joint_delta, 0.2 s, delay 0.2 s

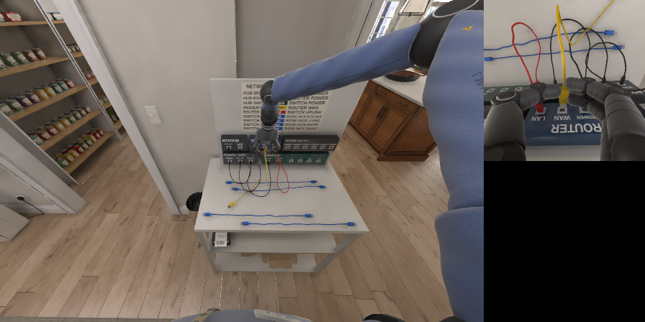R joints 113 24 -127 98 -59 9 80, 842 -133 237, 14 -3 -99, 14 99 -1, 6, tips 0 -16 158, 15 9 159, -15 16 160. Torso joints 851. Base. Head 0 42. Camera 142 -5 813, 74 0 -67, 0 -100 0

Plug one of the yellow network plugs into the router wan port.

R441500523417488516368494t500516490i500486492m500485493 B500500500 E501499
